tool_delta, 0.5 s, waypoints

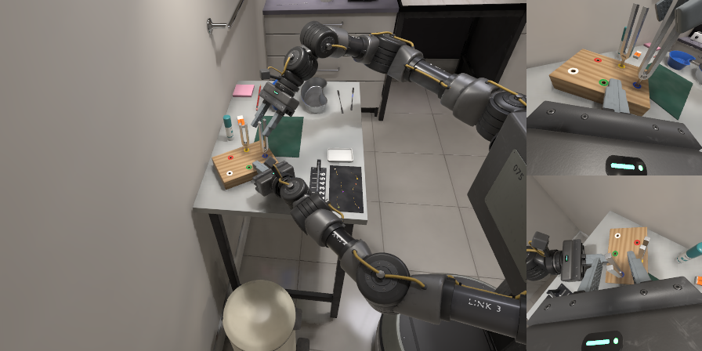R -58 651 810, -59 69 -43, -60 -1 80, 46. L -79 756 761, -54 24 81, 83 0 55, 0. Camera 804, -6 72 69, 100 8 0

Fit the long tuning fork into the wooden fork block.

R495501462 L509500496500499500500
